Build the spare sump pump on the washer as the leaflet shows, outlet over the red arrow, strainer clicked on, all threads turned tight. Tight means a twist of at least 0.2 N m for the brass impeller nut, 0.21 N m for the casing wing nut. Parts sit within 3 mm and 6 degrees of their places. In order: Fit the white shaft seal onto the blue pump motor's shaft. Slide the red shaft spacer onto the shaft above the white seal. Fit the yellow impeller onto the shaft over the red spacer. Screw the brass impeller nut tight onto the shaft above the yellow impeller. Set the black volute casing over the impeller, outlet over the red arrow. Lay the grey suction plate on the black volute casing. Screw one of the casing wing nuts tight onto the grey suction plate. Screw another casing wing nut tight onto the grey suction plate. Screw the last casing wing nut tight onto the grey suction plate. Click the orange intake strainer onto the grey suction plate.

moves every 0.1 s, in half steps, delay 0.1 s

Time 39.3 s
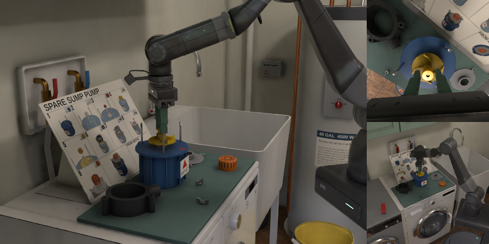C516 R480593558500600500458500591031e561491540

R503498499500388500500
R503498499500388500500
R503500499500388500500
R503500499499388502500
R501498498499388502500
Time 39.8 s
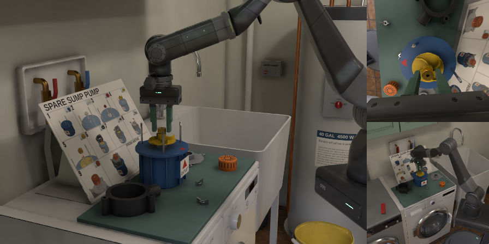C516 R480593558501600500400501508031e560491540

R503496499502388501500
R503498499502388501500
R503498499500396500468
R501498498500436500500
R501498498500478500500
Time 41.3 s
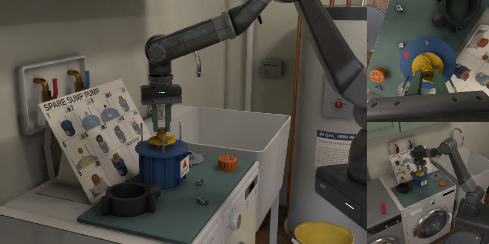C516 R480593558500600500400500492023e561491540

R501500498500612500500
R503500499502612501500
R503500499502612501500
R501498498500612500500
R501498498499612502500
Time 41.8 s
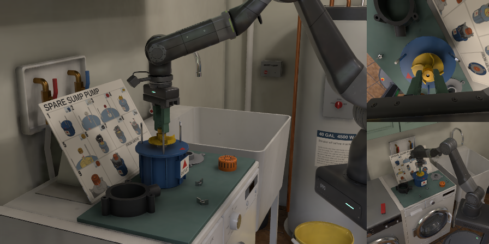C516 R480593558500600500444500583023e561491540

R501500498499612502500
R501500498500612500500
R501500498500612500500
R501500498500612500500
R501498498502612501500
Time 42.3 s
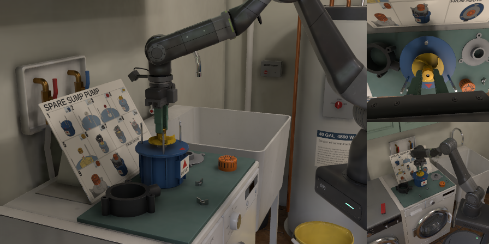C516 R480593558501600500545500589023e560491540

R501498498502612501500
R501498498502612501500
R501500498500612500500
R501500498499612502500
R501498498502612501500
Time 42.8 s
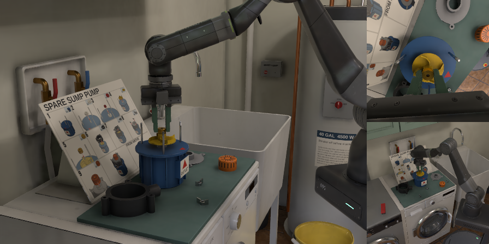C516 R480593558501600500600499505023e560491540

R501498498502612501500
R501498498499612502500
R501498498499612502500
R501498498501612503500
R501500498502604501510
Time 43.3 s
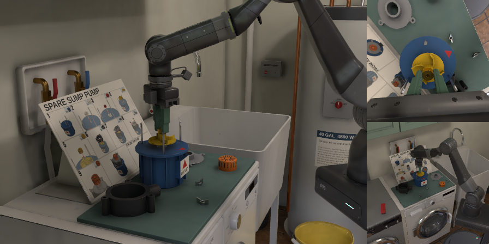C516 R480593558501600500553500415023e560491540

R501498498500566500509
hold
hold
hold
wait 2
R503500499502454501500
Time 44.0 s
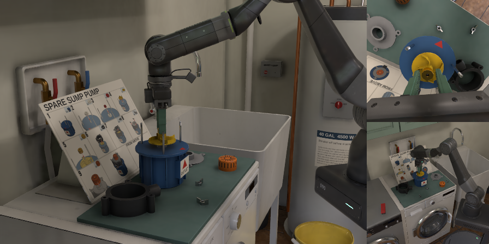C516 R480593558501600500517500401032e560491540

R503500499502406501500
R503498499500390500500
R503498499500388500500
R503498499500388500500
R503498499500388500500
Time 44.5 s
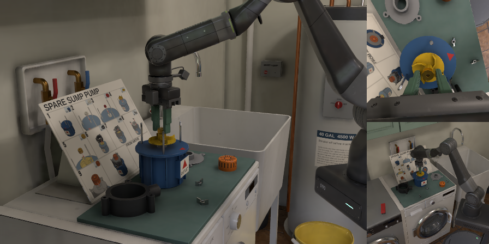C516 R480593558500600500580500440032e561491540

R503498499500388500500
R503498499500388500500
R501498498500388500500
R501498498500388500500
R503498499500388500500
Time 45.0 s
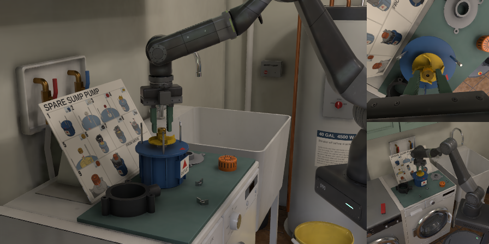C516 R480593558500600500591500541032e561491540

R503498499500388500500
R503498499501388498500
R503498499501388498500
R503500499500388500500
R503498499500388500500
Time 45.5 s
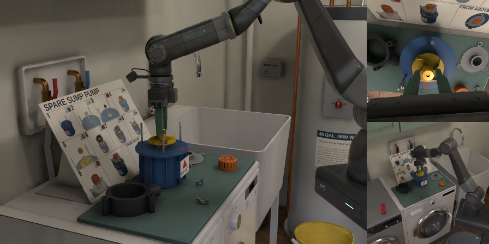C516 R480593558500600500509500600032e561491540

R503498499500388500500
R501498498500388500500
R503498499500388500500
R503498499500388500500
R503498499500388500500
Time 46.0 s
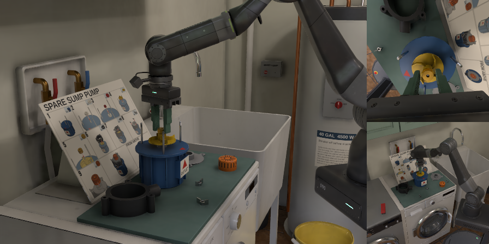C516 R480593558500600500418500557032e561491540

R501500498500388500500
R501498498500388500500
R503498499500388500500
R503498499500388500500
R503498499499396502467
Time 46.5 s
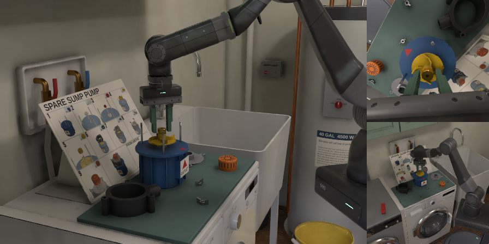C516 R480593558501600500410501456032e560491540

R503498499499436502500
R503498499500478500500
hold
R501498498502508501500
R501498498502548501500
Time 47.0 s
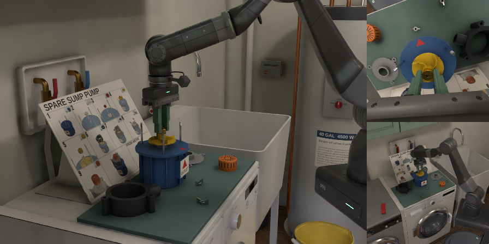C516 R480593558500600500442500418023e561491540

R501498498500590500500
R501498498500608500500
R503498499500612500500
R503498499500612500500
R503498499500612500500
